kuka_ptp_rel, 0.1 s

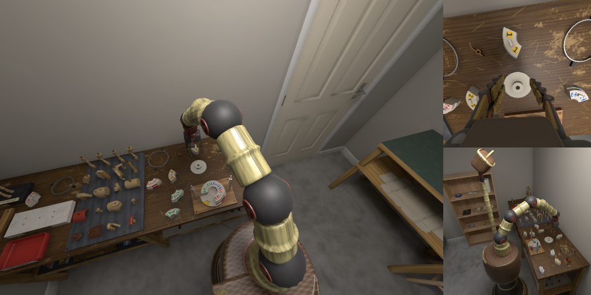R joints -17 34 26 73 0 47 19, 675 196 937, -1 0 -100, -5 -100 0, 62. Torso joints 278. Base. Head -13 52. Camera 53 177 1762, 59 -14 -79, -23 -97 0

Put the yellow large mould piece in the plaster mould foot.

PTP_REL {A1 0.43, A2 3.83, A3 -2.00, A4 -4.45, A5 0.37, A6 2.85, A7 -4.64}
